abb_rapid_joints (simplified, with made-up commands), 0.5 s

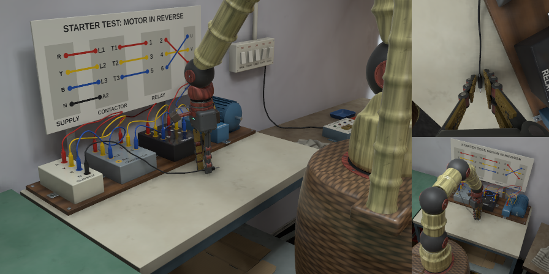R joints 2 8 70 67 -6 37 119, 560 -36 21, -2 -6 -100, 89 -45 1, 20. Torso joints 302. Base. Camera -239 847 561, 63 -69 -35, -74 -67 -1
MoveAbsJ [2.1,8.1,69.5,66.9,-6.0,36.6,119.4], v10, fine, tool0;
g_MoveTo 19.5;
Set_torso [302.4];
Set_base [0.0,0.0,0.0];

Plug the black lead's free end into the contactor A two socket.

MoveAbsJ [2.0,7.6,71.2,65.4,-6.0,37.2,119.3], v20, fine, tool0;
g_MoveTo 0.0;
